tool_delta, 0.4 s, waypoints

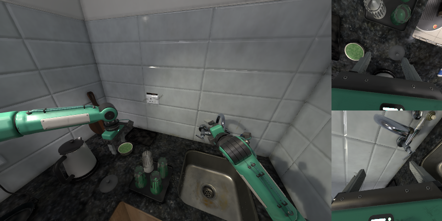R 239 369 464, 2 35 94, 45 83 -32, 110. L -252 448 433, 3 100 0, -21 1 -98, 76. Base. Camera 696, 0 47 88, 100 0 0

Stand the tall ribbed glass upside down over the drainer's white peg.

done
